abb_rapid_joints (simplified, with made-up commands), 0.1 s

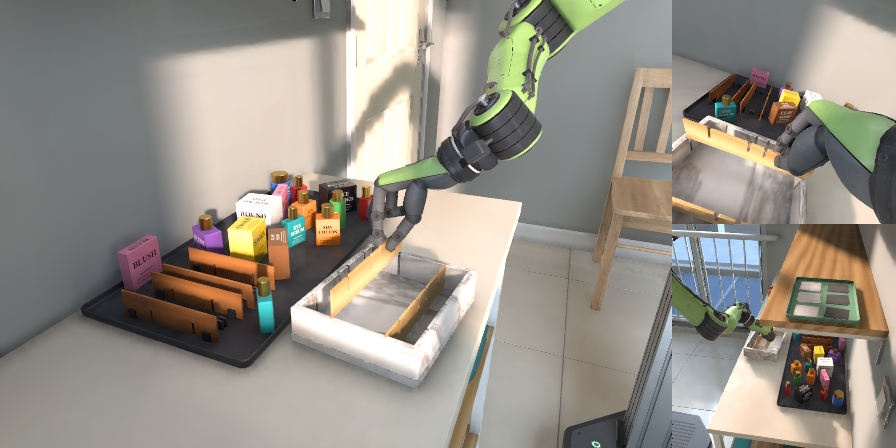R joints -23 51 99 -77 122, 331 -556 876, 25 -16 -96, -13 -98 13, 0, tips 15 39 124, 24 52 126, 6 53 125, -10 43 56. Torso joints 811. Base. Camera 924 -324 1189, -81 -43 -41, -46 89 -1
MoveAbsJ [-22.5,50.9,99.2,-77.3,122.0], v10, fine, tool0;
g_MoveTo 0.0;
Set_thumb [15.4,39.0,124.0];
Set_index [23.8,52.1,126.0];
Set_middle [6.5,52.9,125.2];
Set_ring [-10.1,43.0,56.0];
Set_torso [810.7];
Set_base [0.0,0.0,0.0];

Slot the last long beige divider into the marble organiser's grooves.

MoveAbsJ [-22.3,50.7,98.6,-76.7,121.8], v30, fine, tool0;
Set_thumb [17.4,50.4,120.0];
Set_index [22.2,45.8,123.7];
Set_middle [6.1,48.9,123.4];
Set_ring [-10.1,43.1,56.0];
Set_base [-0.2,0.0,0.0];
